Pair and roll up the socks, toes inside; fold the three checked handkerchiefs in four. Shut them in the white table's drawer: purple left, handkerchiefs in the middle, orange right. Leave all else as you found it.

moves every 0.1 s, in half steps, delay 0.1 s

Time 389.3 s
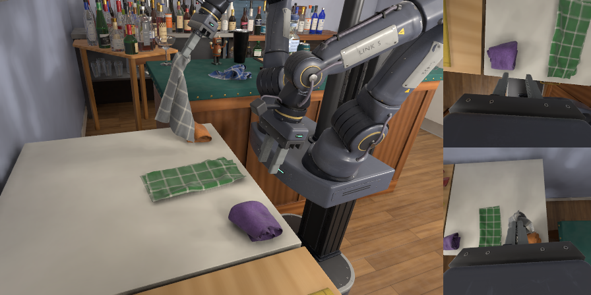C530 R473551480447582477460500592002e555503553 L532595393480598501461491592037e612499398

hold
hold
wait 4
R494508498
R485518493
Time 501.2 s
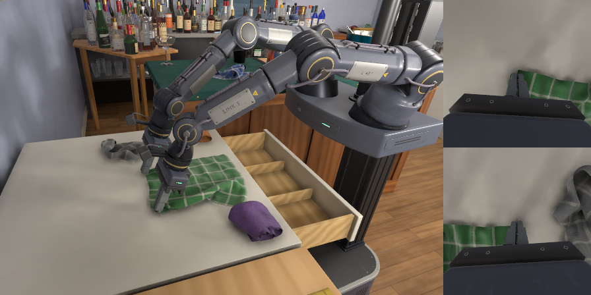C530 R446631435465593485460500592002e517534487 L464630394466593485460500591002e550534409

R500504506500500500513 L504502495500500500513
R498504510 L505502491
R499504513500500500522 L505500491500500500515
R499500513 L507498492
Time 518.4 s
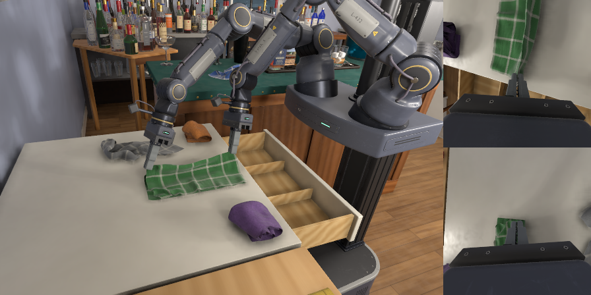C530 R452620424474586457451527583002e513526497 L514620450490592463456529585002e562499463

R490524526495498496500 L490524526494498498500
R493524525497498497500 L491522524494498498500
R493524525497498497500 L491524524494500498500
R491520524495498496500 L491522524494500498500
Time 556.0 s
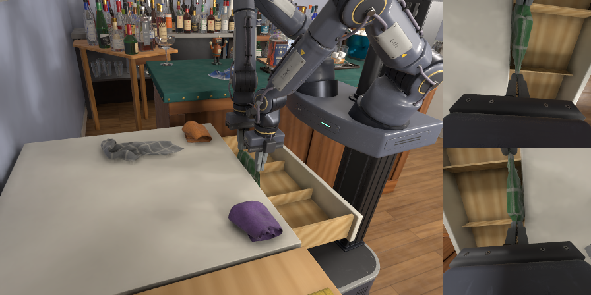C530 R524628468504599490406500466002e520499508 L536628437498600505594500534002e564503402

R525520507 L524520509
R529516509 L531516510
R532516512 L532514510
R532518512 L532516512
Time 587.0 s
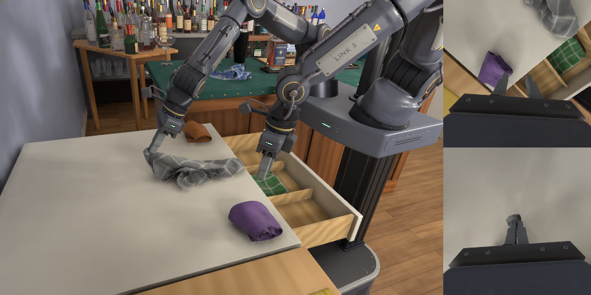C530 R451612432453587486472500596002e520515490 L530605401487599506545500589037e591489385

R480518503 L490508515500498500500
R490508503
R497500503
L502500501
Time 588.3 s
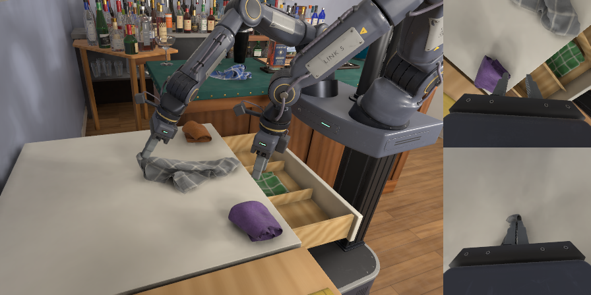C530 R448615433452587487473500596002e519519490 L529606403487599506544500590037e588490386

hold
R500496506500494500500 L488498504500504500500
R498494510500486500500 L471498504500506500500
R496494516500480500500 L454502508499510502500
R497492518497476501500 L446504512499514502500
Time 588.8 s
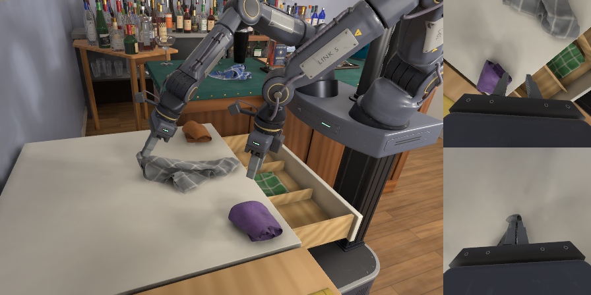C530 R448614434453587483464499593002e517518494 L523606403487599507548500588037e585493386

R497492520498472499500 L443506515500514500500
R497492520500470500500 L440508516502514501500
R497494520500470500500 L442510518501514503500
R497492518500472500500 L445512520499516502500
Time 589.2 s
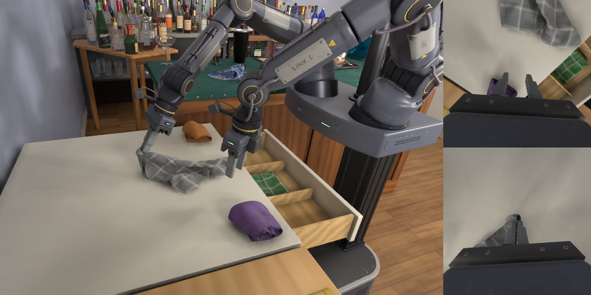C530 R447613438458587473445500584002e513517504 L510608407488599509558500582037e577501387

R497492518500472500500 L447514522499516502500
R499494519500472500500 L446516524501514503500
R500494517500474500500 L450518526501512503500
R500492517500472500500 L451522528499514502500
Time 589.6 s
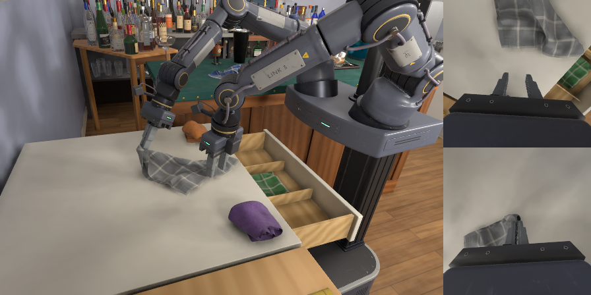C530 R446612442464587465430500571002e509520515 L498612411488599511566500575037e569510390

R498492516500474500500 L454526530499514502500
R501494515500476500500 L458528531502512501500
R501494513500474500500 L458530531502512501500
R502496511500476500500 L463530531499512502500
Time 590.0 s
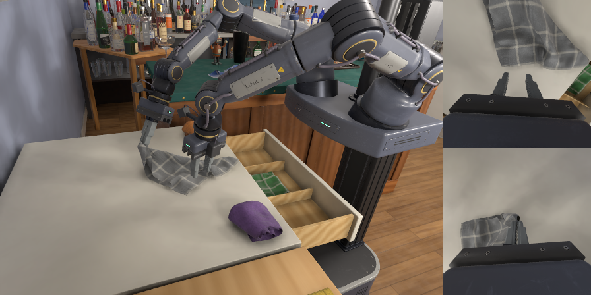C530 R445611445472587459417500556002e507524523 L488618418489599513573499568037e560520395

R503496510498482499500 L470526527499510502500
R504496506498486499500 L482518519501506503500
L493506508
R502498501 L499500502500502500500
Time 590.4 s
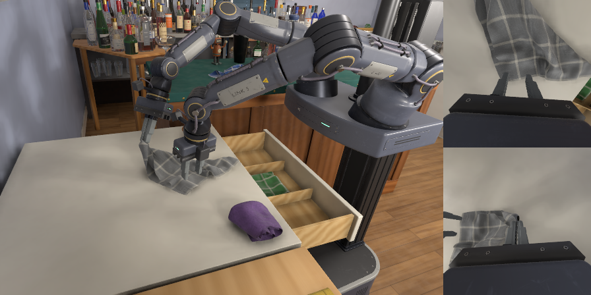C530 R445610447477586455412501547002e506527527 L484623422489598513577500564037e557526399

R502498501
hold
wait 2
R503498499 L503496499
R503498497 L503496497
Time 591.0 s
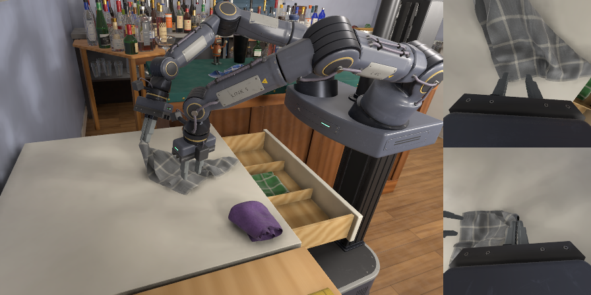C530 R445610447477587456412501547002e506527527 L483623422489599513577500564037e557526399

hold
hold
hold
L502502501499494502500
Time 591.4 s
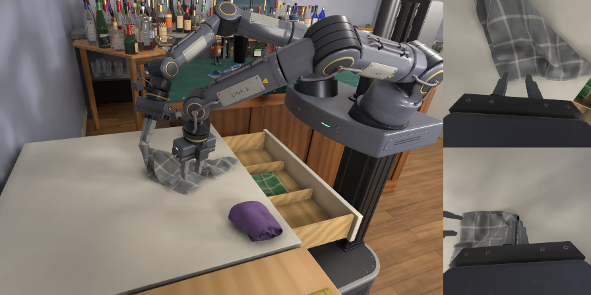C530 R446610446477587456412501547002e506527527 L484623422489599513577500564037e557526398

L502506501499488502500
L502512501500482500500
L501516498500476500500
L501516498500474500500
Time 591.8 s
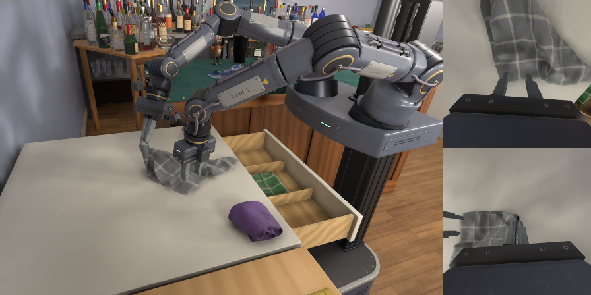C530 R446610446477587456412501547002e506527527 L483625422487599512568500573037e556526400

L501514498500476500500
L503510499500482500500
L502506501500488500500
hold
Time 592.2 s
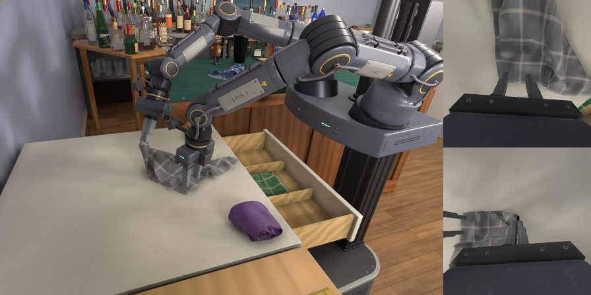C530 R446610446477587456412501547002e506527527 L483628421486599510558500581037e555526401

L502500501500498500500
hold
hold
L503506499
L503512499
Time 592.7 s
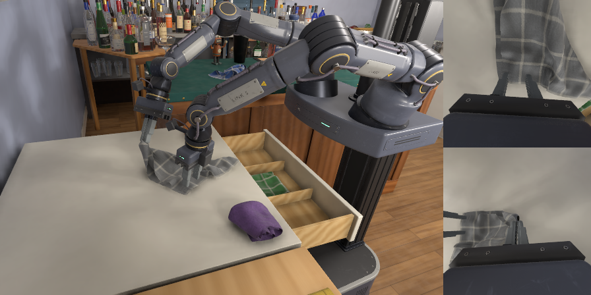C530 R446610446477587456412501547002e506527527 L483628421486599510556500583037e555526401

L503516499
L502512501
L502506501
hold
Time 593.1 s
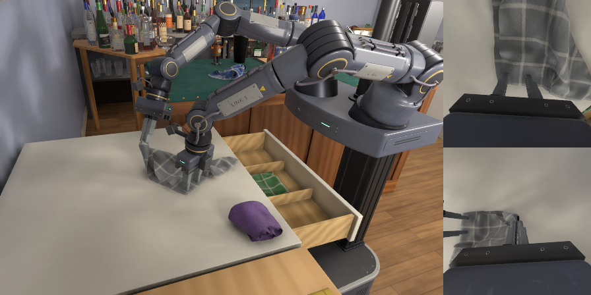C530 R446610446477587456412501547002e506527527 L483631421486599510556500583037e555528401

hold
R502498501502500501500 L502502501500500500493
hold
hold
hold
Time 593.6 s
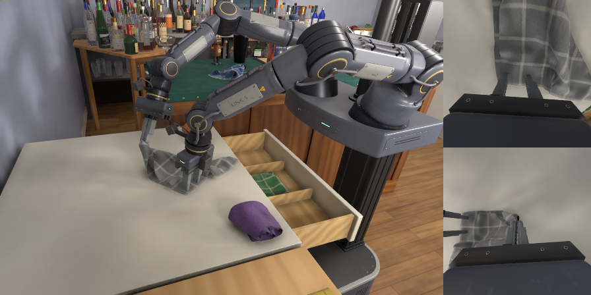C530 R446610446477587456412500547002e506527527 L483631421486599510556500583030e555528402

hold
hold
L504500501499500502494
hold
L502502501500500500500
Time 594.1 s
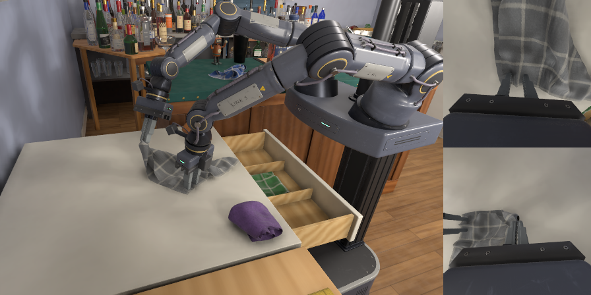C530 R445610446477587456412500547002e506527527 L483631421486599509556500583024e555528402

hold
L503500499500500500493
hold
hold
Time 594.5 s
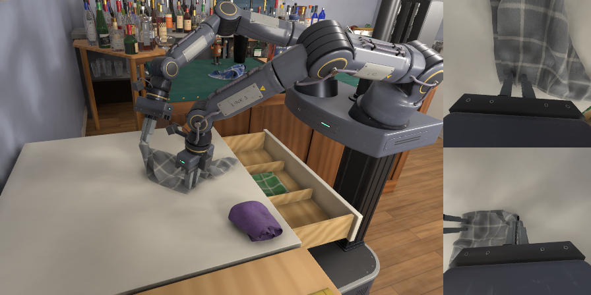C530 R445610446477587456412500547002e506527527 L483631421486599510556500583017e555528402

hold
L502502501500500500494
hold
hold
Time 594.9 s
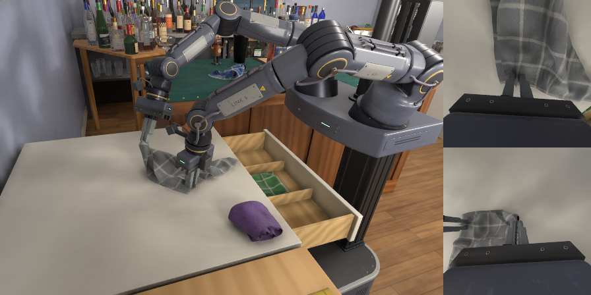C530 R446610446477587456412500547002e506527527 L483631421486599510556500583011e555528402

hold
L504500500500500500496
hold
L503502499500500500503
hold
L502500501500500500495
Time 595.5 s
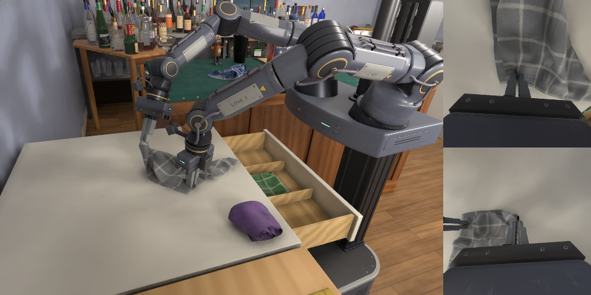C530 R446610446477587456412500547002e506527527 L483631421486599510556500583006e555528402

hold
hold
hold
hold
hold
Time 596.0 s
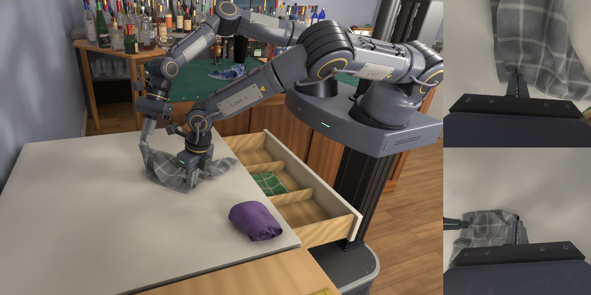C530 R446610446477587456412500547002e506527527 L483631421486599510556500583002e555528402

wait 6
L504494501
L504484500e505498491
L503474499
L503466497
L506462496500498500500
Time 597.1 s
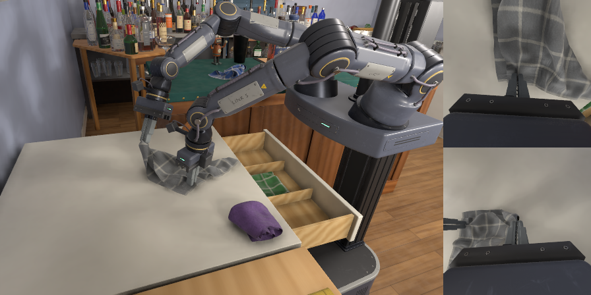C530 R445610446477587456412500547002e506527527 L484628421486599510556500583002e556525400

R506496502503500499500 L508460495500496500500
R513492505505502498500 L512458490500492500500
R522486510508504497500 L516452485500488500500
R528484517508504497500 L520452482500486500500
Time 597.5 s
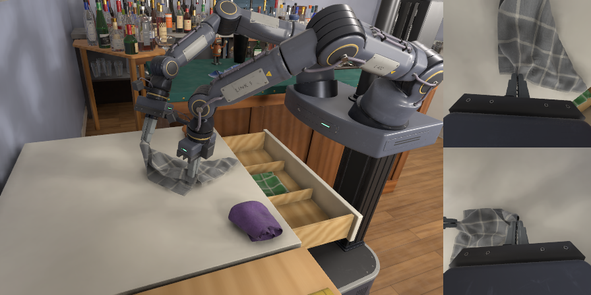C530 R447610447477588458412500548002e506525526 L485620420486599509553500585002e558520399

R531484520506502496500 L520454482500486500500
R526486516505502498500 L516464485500490500500
R519488512 L513474488500494500500
R511494504 L509488493
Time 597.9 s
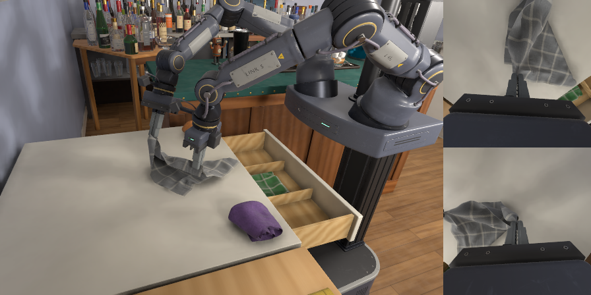C530 R452607450478590463413500550002e508518528 L488611416485598508545500589002e563511397

R506498502501500498500
hold
hold
hold
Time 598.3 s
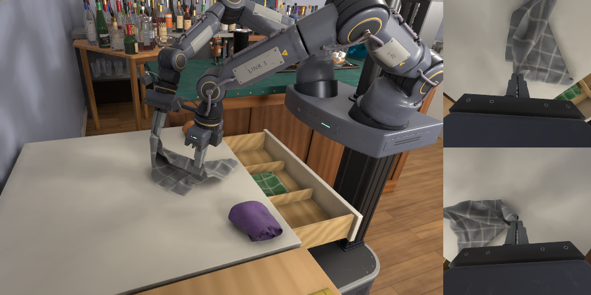C530 R453606451479591464414500550002e509517528 L489610415485599508545500590002e564510397

R510486502502506501500 L506484496497500501500
R518470503506512502500 L510466491496498500500
R529452502507518503500e520448486 L516448487491498501500
R536446505510522502500e526442482 L519442484489500500500
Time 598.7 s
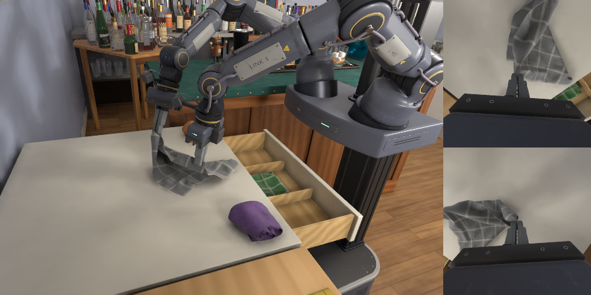C530 R455602451476591467417498555002e512510526 L490605414484599505544502590002e566505397

R538444506511524500500e533436476 L521436484489500500500
R540442507511524500500e537438476 L523436483489498500500
R540444509511524500500e538444480 L524438488489498500500
R541444509510524502500e537450482 L523440490491500501500
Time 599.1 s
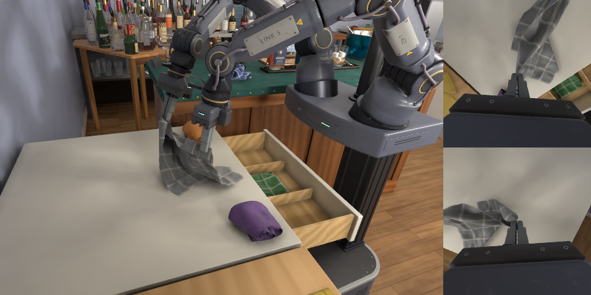C530 R464590452471593479428493569002e520496522 L495592410484599497543510590002e573494399

R542442507507522498500 L524438492494500500500
R544442508501520496500 L526436493496500500500
R545440511498520493500 L527436495497500503500
R545442511497520492500 L530438499
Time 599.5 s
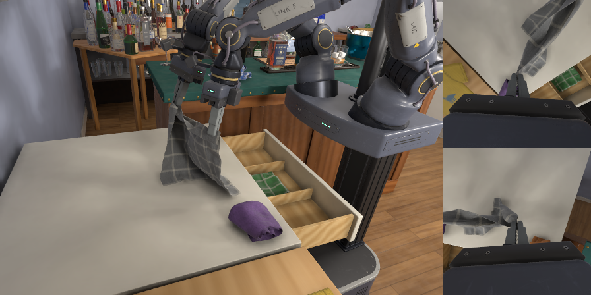C530 R472578454470594487440492579002e527486523 L500579408483598493543514589002e581486400

R545440511497520492500 L532438499499500504500
R547444511497518492500 L534440500
R551444513496520494500 L537442503499500504500
R551448517496522494500 L540446509
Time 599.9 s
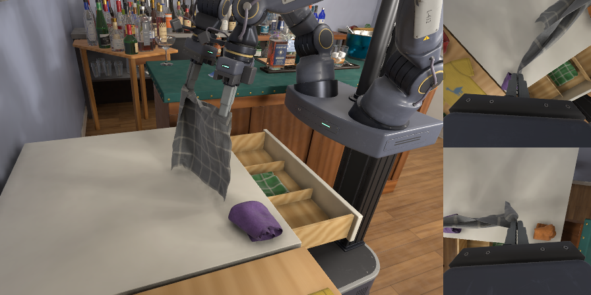C530 R482566456473596488451497587002e535478527 L506566408481598492543516589002e591478400

R552452520496524494500 L540452513497498503500
R552460520494526493500 L541458516497498503500
R552466520493526495500 L545464517499500504500
R553468523493526497500 L549468518499500504500
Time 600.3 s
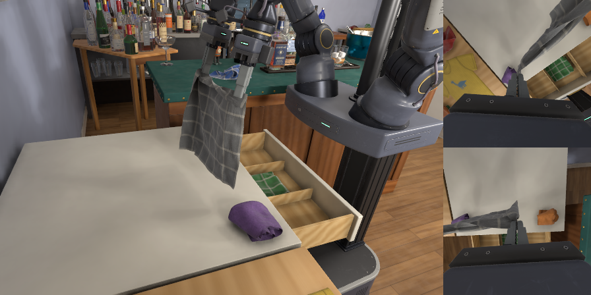C530 R493556460475596489469503595002e545472532 L515556411478597490542519589002e602472402

R553472523493526497500 L552472520499500504500
R552476522493526495500 L552476522499500504500
R542482518495520496500 L542482518
R529490513496514499500 L529490513499500502500
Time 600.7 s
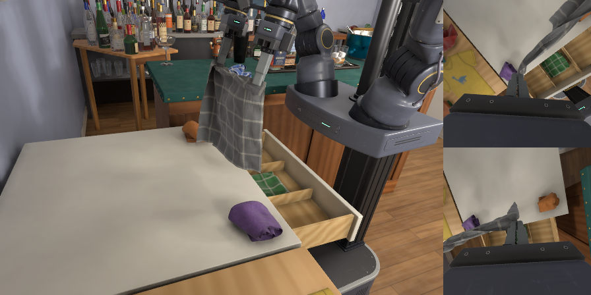C530 R503551465475596489486508599002e552468537 L525551415475596489542521589002e611468404

R514496508 L516496508
hold
R502498501
R502498501
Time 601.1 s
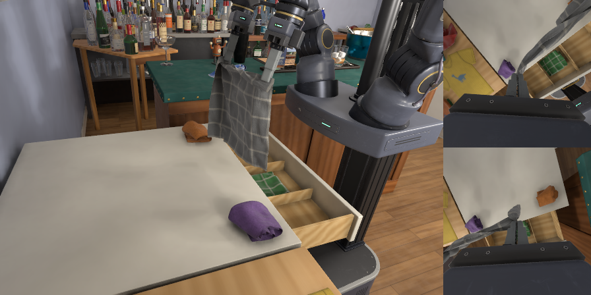C530 R506550466475596489492510599002e555467539 L528550417475596489541521588002e615467405

L503498499
hold
L502498501
hold
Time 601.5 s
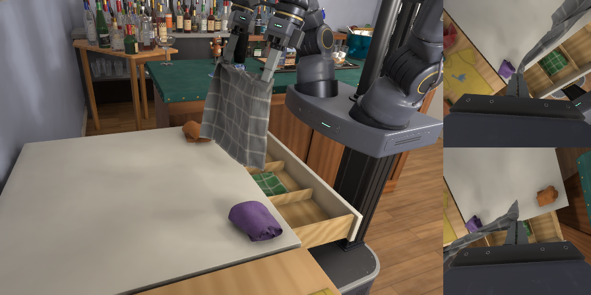C530 R507550466475596489492510599002e555467539 L528550416475596489542521588002e615467405

hold
hold
hold
hold
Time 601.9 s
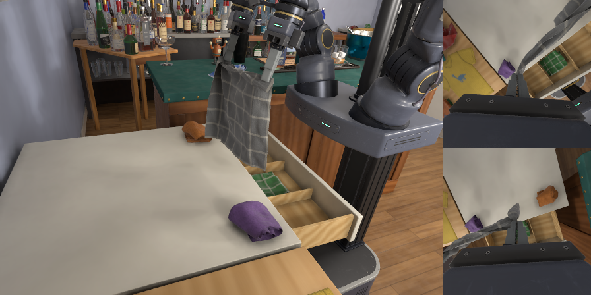C530 R506550466475596489492510599002e555467539 L528550417475596489541521588002e615467405

hold
hold
hold
hold
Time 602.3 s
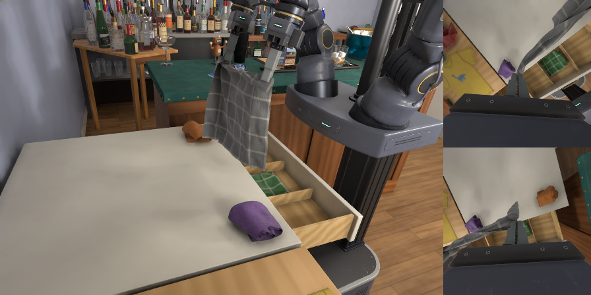C530 R506550466475596489492510599002e555467539 L528550417475596489541521588002e615467405

hold
hold
hold
hold
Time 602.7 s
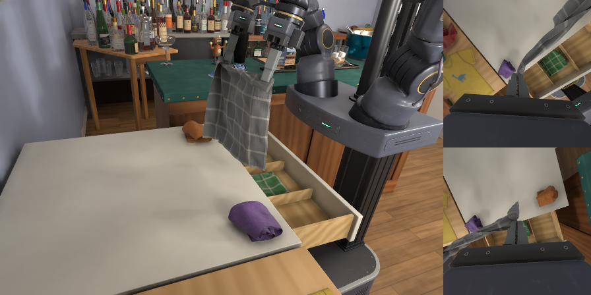C530 R506550466475596489492510599002e555467539 L528550417475596489541521588002e615467405

hold
L502500501
R506500502 L506510502
R510504502 L509520505
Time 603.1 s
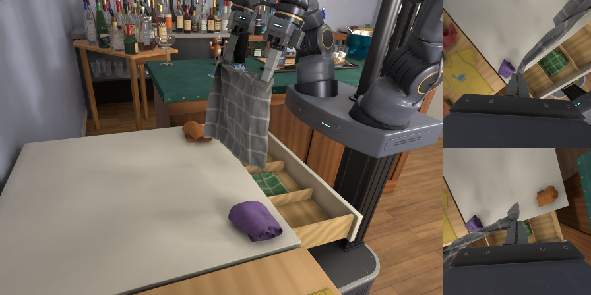C530 R506550466475596489492510599002e555467539 L528550417475596489541521588002e615467405

R510510502 L510532508
R510516502 L510544508
R510524502 L507550505
R506528500 L503550503
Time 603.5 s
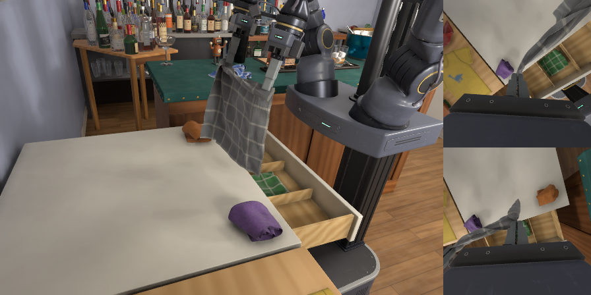C530 R508553466475596489492509599002e555467538 L530558418475596489541521588002e612468405

R502532501 L501550503e472512489
R498538499 L499548502499502502500
R491544496499502502500 L491548496497504501500
R479548492 L482544491497504501500
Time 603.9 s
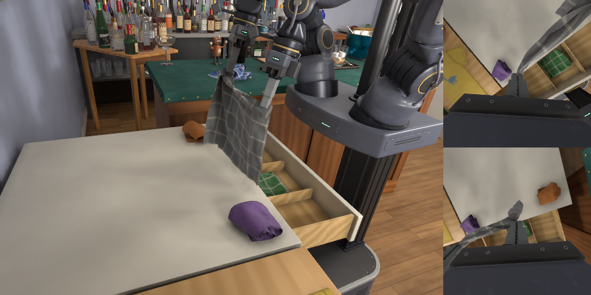C530 R508561466475596489492510599002e551468535 L529569418474596489542522588002e606470403

R471552487499500504500e459520474 L475546488497506503500
R465550485 L469546486497506503500
R461548483499500504500 L463544484497506503500
R458546482499500504500 L460542482497504503500
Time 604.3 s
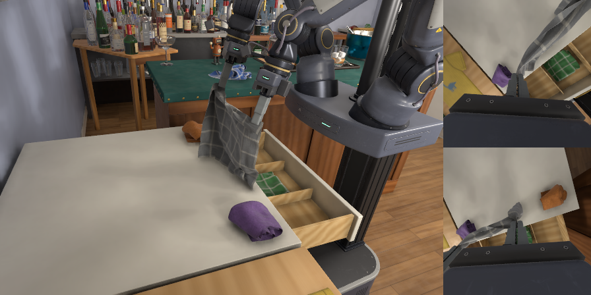C530 R502570464473596488492510599002e544472531 L524578416473595488545524586002e598473402

R457546479499500504500 L460542482497504503500
R454544480499500504500 L458542482497504503500
R454544480499500504500 L460542482497504503500
R456546481497500503500 L461542483497504503500
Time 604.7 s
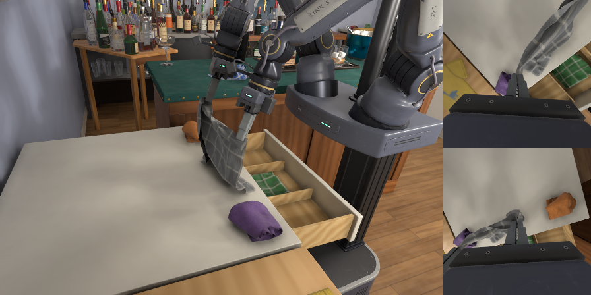C530 R491582459471595488492510599002e534479521 L514589411471595487548526584002e585482401

R458548482497500503500 L461542483497504503500
R458546482499500504500 L462540481497504503500
R458544482499500504500 L464540482497504503500
R458544480499500504500 L463540484499504504500
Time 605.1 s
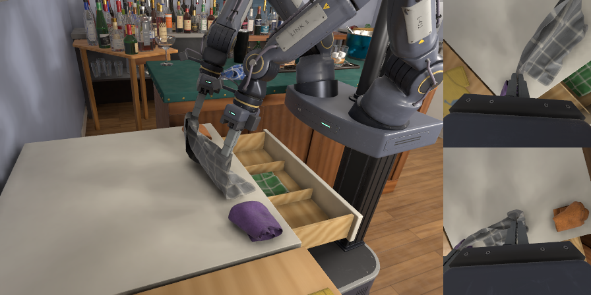C530 R481593454469594486491512599002e527487515 L505598407469594486550529582002e577489400

R456548481499500504500 L461542483497504503500
R456546481 L463542484497504503500
R458546482499500502500 L463542484
R460546481e468556482 L463540484499502502500
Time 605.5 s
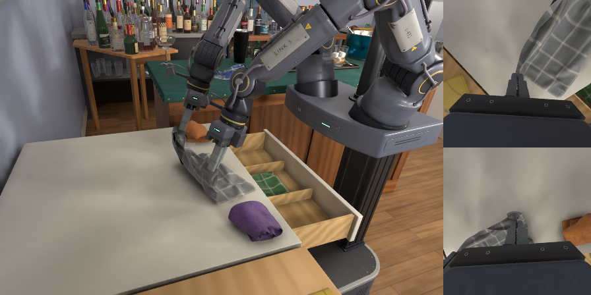C530 R471603450467593486491512599002e521498508 L497608403467593485552531580002e569498399

R458546482499500504500e470560482 L463540484499504502500
R457544484 L465538485497504501500
R460544481 L467536485497504501500
R463540484 L469532486
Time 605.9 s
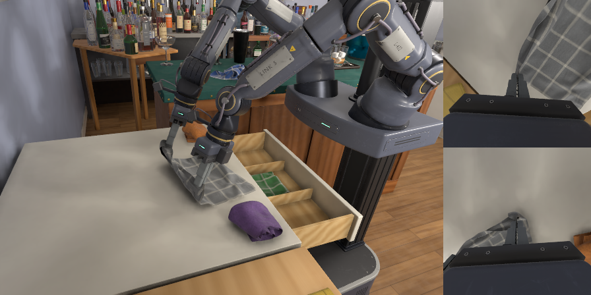C530 R462614446466593485491512599002e515510505 L488617400466593485554532578002e563509398

R465538485 L471530487497502501500
R465536485 L472528489497504501500
R469534486 L476524491
R473532487 L478522490500502500500
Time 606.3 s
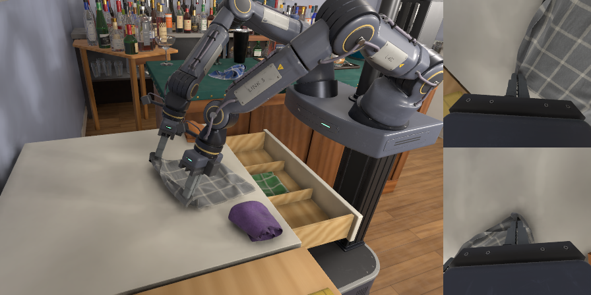C530 R454622442466593485491512599002e512522501 L482624397466593485555533577002e560518397

R478528490 L482518491
R483524494 L485514494
R489518496 L491508496
R493510497 L494504498
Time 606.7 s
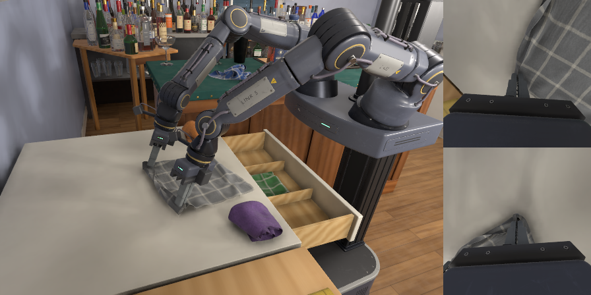C530 R450628440466593485491512599002e511529499 L478628395466593485556533576002e558523397

R498504499 L498502499
hold
hold
hold
